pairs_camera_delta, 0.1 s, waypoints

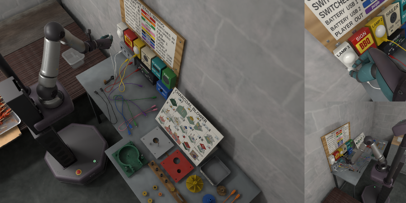R -298 -456 1841, 17 -58 80, 98 19 -8, 1, tips 16 35 125, 16 57 126, 6 45 62, -11 43 56, -22 42 51. Base. Camera 1634, 1 -50 -87

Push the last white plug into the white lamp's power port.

position x=+8 y=+4 z=+14 rotation rx=-6.7 ry=+1.8 rz=+11.3 grip=-1 thumb thumb_x=+0 thumb_y=+13 thumb_z=-4 index index_x=+2 index_y=-12 index_z=-4 middle middle_x=+0 middle_y=+0 middle_z=+0 ring ring_x=+0 ring_y=+0 ring_z=+0 little little_x=+1 little_y=-1 little_z=+0 | base forward=+0 left=+0 turn_left=+0.0
